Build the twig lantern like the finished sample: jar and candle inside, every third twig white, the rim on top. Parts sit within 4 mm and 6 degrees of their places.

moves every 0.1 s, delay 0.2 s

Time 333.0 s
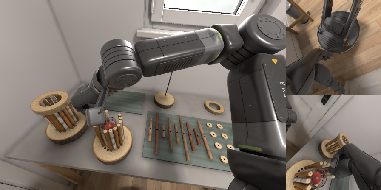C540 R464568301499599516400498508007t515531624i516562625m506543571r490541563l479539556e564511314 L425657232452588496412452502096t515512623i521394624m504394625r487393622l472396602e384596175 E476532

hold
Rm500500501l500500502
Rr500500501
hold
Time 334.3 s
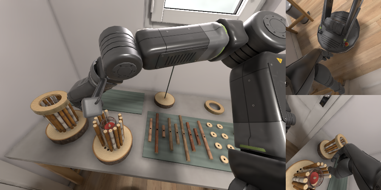C540 R464564301499599516400498508007t515531624i516562625m506543574r490541566l479539560e564511313 L425657232452588496412452502096t515512623i521394624m504394625r487393622l472396602e384596175 E476532

B513503556
B515503564
B516503569
B517504573
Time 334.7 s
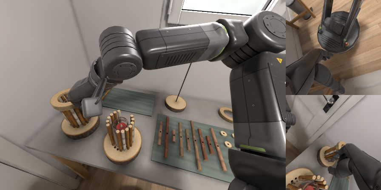C540 R463564301499599516400497508007t515531624i516562625m506543574r490541566l479539560e564511313 L425657232452588496412452502096t515512623i521394624m504394625r487393622l472396602e384596175 E476532

B516504571
B514504566
B512503557
B510502545
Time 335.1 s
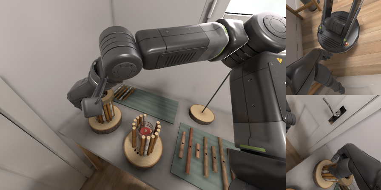C540 R464564301499599516400498508007t515531624i516562625m506543574r490541566l479539560e561511315 L425657232452588496412452502096t515512623i521394624m504394625r487393622l472396602e385596172 E476532

B507501529
B503501515
hold
hold
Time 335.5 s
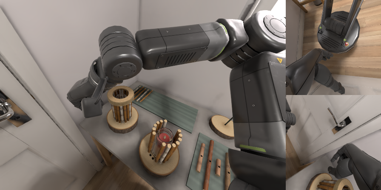C540 R464564301499599516400498508007t515531624i516562625m506543574r490541566l479539560e564511313 L426657232452588496412452502096t515512623i521394624m504394625r487393622l472396602e385596174 E476532

hold
hold
R509499514499504500500t500501500
R518499528497508501500
